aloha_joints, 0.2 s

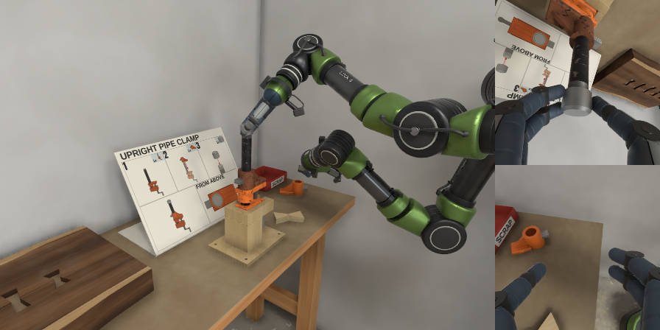R joints 7 9 123 -44 -89 152, 462 -454 145, -28 -72 -63, -95 31 7, 74, tips 0 -46 145, 12 45 147, -12 45 147. L joints -48 75 42 -58 -111 -58, 689 -243 345, 61 -6 -79, 10 99 0, 28, tips 0 23 145, 12 -23 146, -12 -22 146. Torso joints 495. Base. Camera 611 558 528, 9 -94 -33, -100 -10 1
[-0.843, 1.316, 0.732, -1.008, -1.931, -1.020, 0.22, 0.000, 0.023, 0.145, 0.012, -0.023, 0.146, -0.012, -0.022, 0.146, 0.130, 0.161, 2.138, -0.768, -1.559, 2.658, 0.59, 0.000, -0.046, 0.145, 0.012, 0.045, 0.147, -0.012, 0.045, 0.147, 0.495, 0.000, 0.000, 0.000]

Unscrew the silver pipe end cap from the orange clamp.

[-0.836, 1.270, 0.832, -0.999, -1.900, -1.111, 0.23, 0.000, 0.025, 0.145, 0.012, -0.024, 0.146, -0.012, -0.023, 0.146, 0.130, 0.161, 2.138, -0.768, -1.559, 2.658, 0.59, 0.000, -0.046, 0.146, 0.012, 0.045, 0.147, -0.012, 0.045, 0.147, 0.495, 0.000, 0.000, 0.000]
